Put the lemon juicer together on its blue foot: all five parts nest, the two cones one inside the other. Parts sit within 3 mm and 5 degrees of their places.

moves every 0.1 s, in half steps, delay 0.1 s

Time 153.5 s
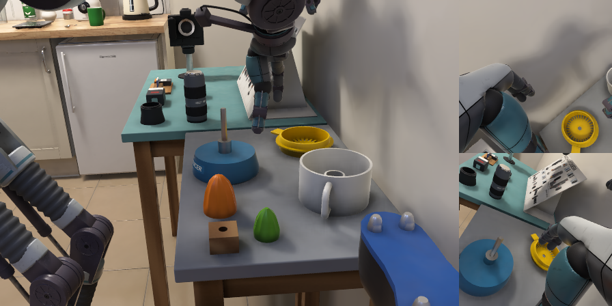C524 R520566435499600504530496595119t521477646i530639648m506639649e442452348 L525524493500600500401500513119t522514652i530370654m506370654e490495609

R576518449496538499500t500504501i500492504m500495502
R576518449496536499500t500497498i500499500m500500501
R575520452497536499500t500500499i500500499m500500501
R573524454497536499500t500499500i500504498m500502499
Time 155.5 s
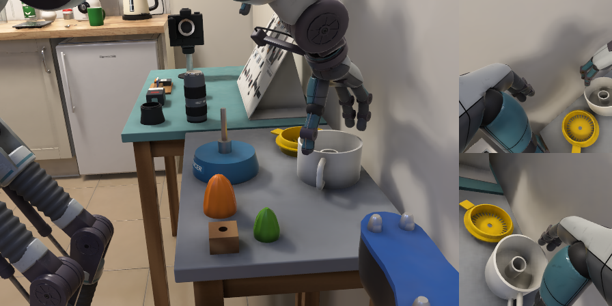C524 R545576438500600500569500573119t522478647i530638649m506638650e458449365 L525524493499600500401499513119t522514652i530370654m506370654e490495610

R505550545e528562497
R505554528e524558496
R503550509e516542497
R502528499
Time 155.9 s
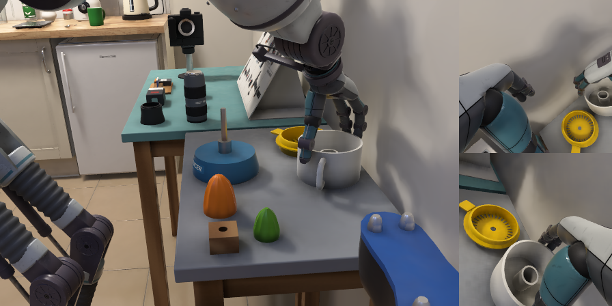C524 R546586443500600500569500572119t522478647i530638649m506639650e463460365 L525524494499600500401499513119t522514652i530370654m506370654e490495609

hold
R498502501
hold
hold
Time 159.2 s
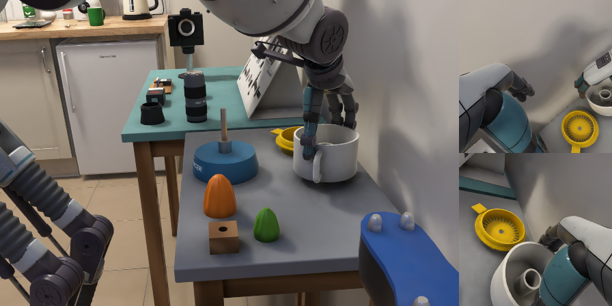C524 R542577444500600500558500581118t522487650i529628652m506624654e456464355 L525524493499600500401499513119t522514652i530370654m506370654e490495610

R434414512500480500500t499512504i500493503m501484500
R427422514500480500500t498513504e448480465
R420428514501480502500t499515504i500496502m501487500e446484463
R414434514501480502500t499516504e447484467
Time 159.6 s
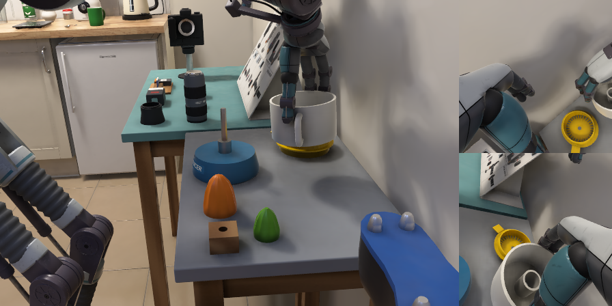C524 R529560447502600500546499589119t522484651i530625654m505621654e445459348 L525524494499600500401499513119t522514652i530370654m506370654e490495610

R410438515501480502500e447484469
R405446517499480503500e451486472
R403454518499482503500e451490472
R403472518501482502500
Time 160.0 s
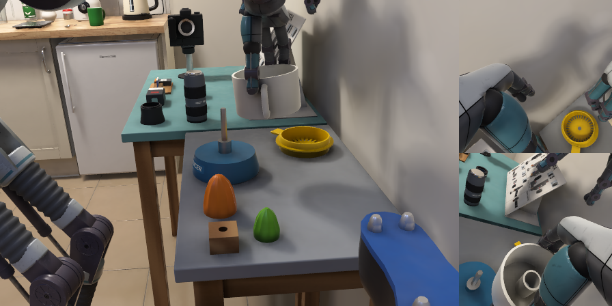C524 R510548450502600500534499594119t522484651i530628654m505622655e434455342 L525524493499600500401499513119t522514652i530370654m506370654e490495610

R408492516501482504500
R436514511501486504500
R466526507501490502500
R490524501
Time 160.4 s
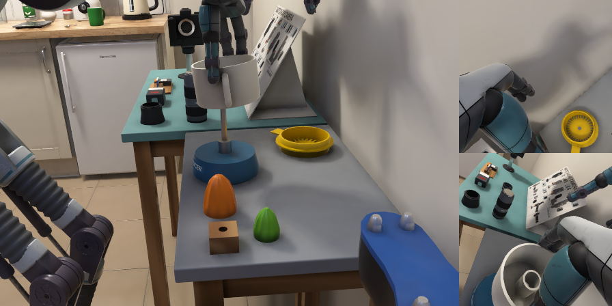C524 R494547452501600501523499597119t522484651i530628654m505622655e430456339 L525524493500600500401500513119t522514652i530370654m506370654e490495610

R498510501
hold
Rt498515504m502487500
hold
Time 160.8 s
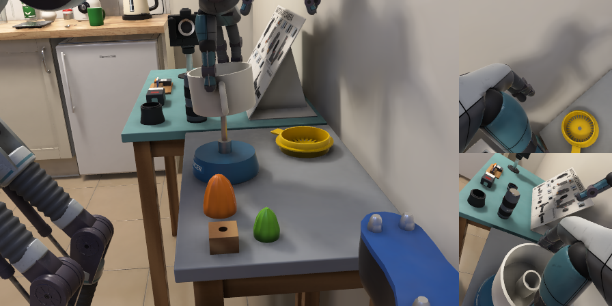C524 R493549452501600501522499598119t522484651i530628654m505622655e430457339 L525524493499600500401499513119t522514652i530370654m506370654e490495609

hold
R506510504502496512500
R509524508503492522500
R508552506504494518500e540544507
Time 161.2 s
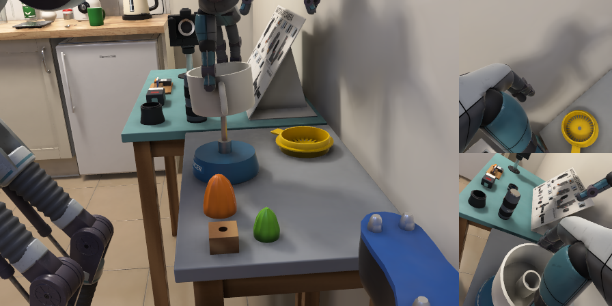C524 R493550453496600502520499598119t521483651i530627654m506622655e434459340 L525524493500600500401500513119t522514652i530370654m506370654e490495609

R505572503e528538503
R500570500e523530505
R497552499e516520505
R497526499t500516504i498494501e507512502
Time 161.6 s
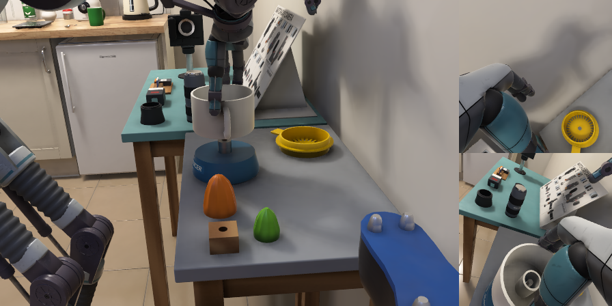C524 R494563454490599503518499598119t521483651i530627654m506622655e439466341 L525524493499600500401499513119t522514652i530370654m506370654e490495609

Re499504498
hold
hold
R501502502497500499500
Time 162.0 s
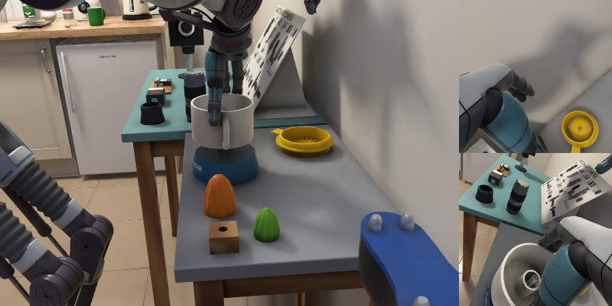C524 R494566454490600503519499598119t521483651i529626654m506622655e439467341 L525524493500600500401500513119t522514652i530370654m506370654e490495609

R503504501497498497500
R503508501
R503514501
R500520500
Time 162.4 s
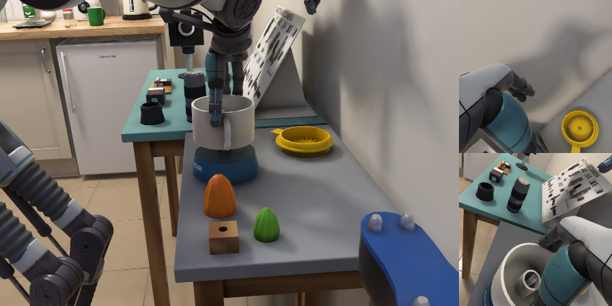C524 R494567454492600501518500598119t521483651i529626654m506622655e441466342 L525524494499600500401499513119t522514652i530370654m506370654e490495610

R500524500
R498526501
R498526501
R500516500
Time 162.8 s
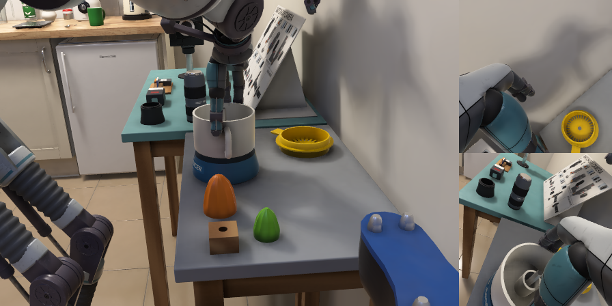C524 R494572454492600501518500598119t521483651i529626654m506622655e443468343 L525524493500600500401499513119t522514652i530370654m506370654e490495609

hold
hold
hold
Rt500511503i499497501m501490501
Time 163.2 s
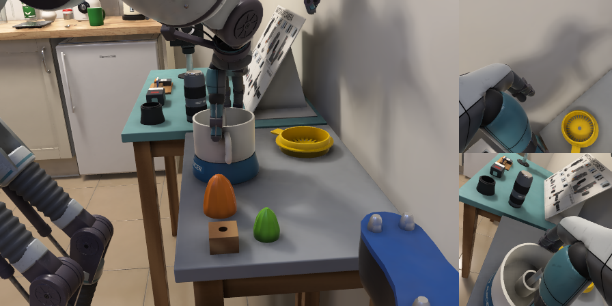C524 R494573454492600501518500598119t522483651i529626654m506622655e443468343 L525524493500600500401500513119t522514652i530370654m506370654e490495609

R500498500t500504501i500499500m500497500e496506495
Rt500499500i500501500m500501500e496504495
hold
R500500500t500500499i500501500m500501500
R500496500t500499499m500501500
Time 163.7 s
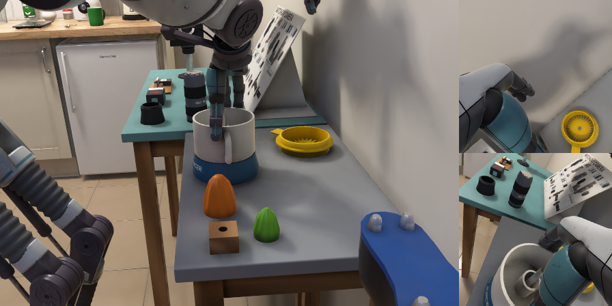C524 R494573454492600501518500598119t522481650i530628654m505624655e443469342 L525524493500600500401500513119t522514652i530370654m506370654e490495609

R500478500t500497498i500502500m500503500
R500456500t500494496i500507497m500509499
R500446500t500492495i500511495m500514495
R498452501t503491494i500511493m500515493e482488491
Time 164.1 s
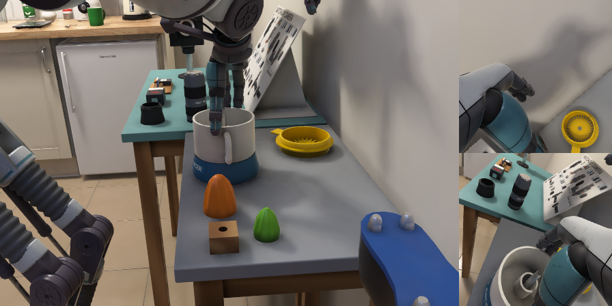C524 R495567454492600501518500598119t522477647i530632652m505630654e440465342 L525524493499600500401499513119t522514652i530370654m506370654e490495609

R500470500t497495497e490494495
Rt499499499
Rt498502501
Rt501502501
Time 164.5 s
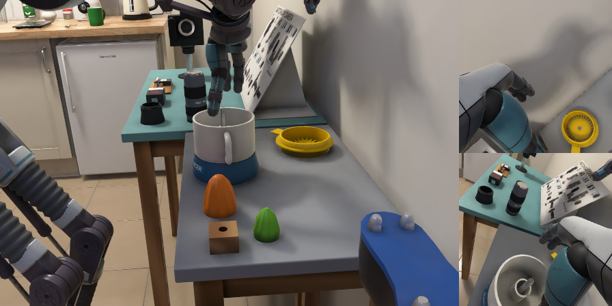C524 R494562454492600501518500598119t521471643i530641646m505642648e439465341 L525524493500600500401500513119t522514652i530370654m506370654e490495610

R500496500t500502501i500499501m500498501
R507478502504502499500t500504502i500495503m500494503
R518462504505502496500t500507504i500492505m500491505
R551470513508504493500t500510506i500490506m500489506
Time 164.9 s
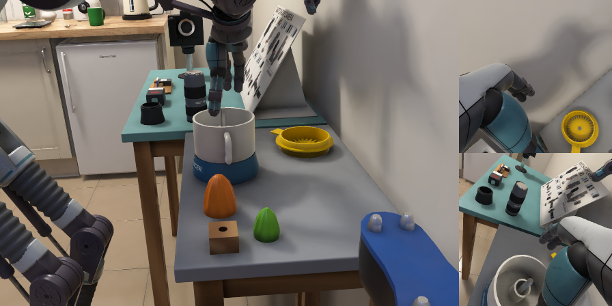C524 R495560454492600503518499598119t521475645i530639648m505638650e438464341 L525524493499600500401499513119t522514652i530370654m506370654e490495609

R581492521510504492500t500509506i500489506m500489504e535522516
R597526524511504494500t500509504i500489504m500489502e552540523
R597548524511506494500t500509503i500488502m500489500e558554527
R592562522512506492500t500510502i500491500m500489500e553562525
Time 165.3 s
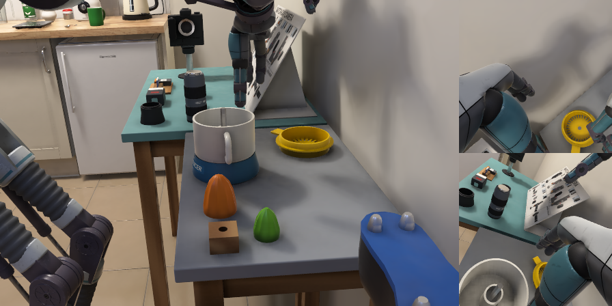C524 R512560458497600509521491597119t521486652i530625655m505625654e447471345 L525524494500600500401500513119t522514652i530370654m506370654e490495609

R587568521511506490500t500509501i500492500m500489500e549570521
R580574519511506490500i500491500m500489500e543580521
R573572518511506490500t500505500i500490500m500489500
R553562514508504493500t500506500i500489500m500489500
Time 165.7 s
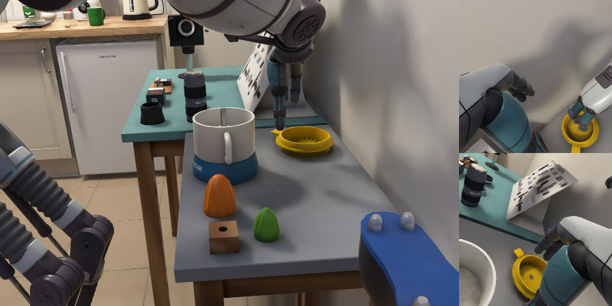C524 R529574463502598517524483596095t521496653i530613655m506611654e457486350 L525524493500600500401500513119t522514652i530370654m506370654e490495609

R530550509504502494500t500509500i500489500m500489500
R512526504t500511500i500489500m500489500
R502510499t500511500i500489500m500489500
Rt500511500i500489500m500489500
